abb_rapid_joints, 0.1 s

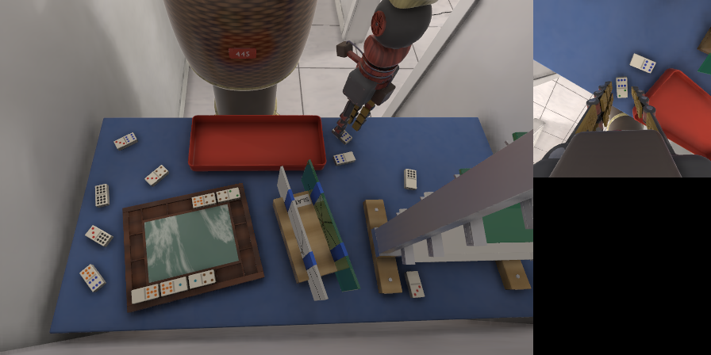R joints -40 31 42 107 25 0 -22, 331 250 810, 0 0 -100, 59 -81 0, 39. Torso joints 354. Base. Camera 719 15 1374, -41 5 -91, 5 100 4
MoveAbsJ [-39.7,31.3,41.7,106.8,25.0,-0.3,-21.5], vmax, fine, tool0;
g_MoveTo 39.3;
Set_torso [354.5];
Set_base [0.0,0.0,0.0];

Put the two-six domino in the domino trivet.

MoveAbsJ [-39.5,30.8,42.5,106.5,24.9,-0.3,-21.6], vmax, fine, tool0;
Set_base [-0.1,-0.2,0.0];
